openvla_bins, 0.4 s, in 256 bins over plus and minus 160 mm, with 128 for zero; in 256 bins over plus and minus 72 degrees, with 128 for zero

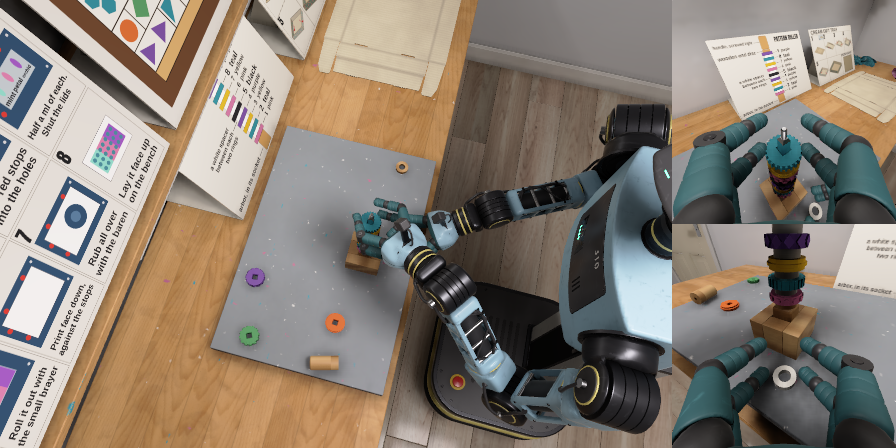R 139 48 1289, -90 35 25, -25 -90 36, 33, tips 19 -25 131, 19 24 131, -19 24 131, -19 -25 131. L 66 -13 1105, -56 -55 62, 80 -55 24, 34, tips 19 25 131, 19 -25 131, -19 -27 132, -19 26 131. Base. Camera 1264, 1 -38 -93

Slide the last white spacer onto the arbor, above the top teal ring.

128 129 130 128 128 128 78 128 128 128 128 128 128 128 128 128 128 128 128 128 128 128 128 128 128 77 128 128 128 128 128 128 128 129 127 128 126 127 128 128 128
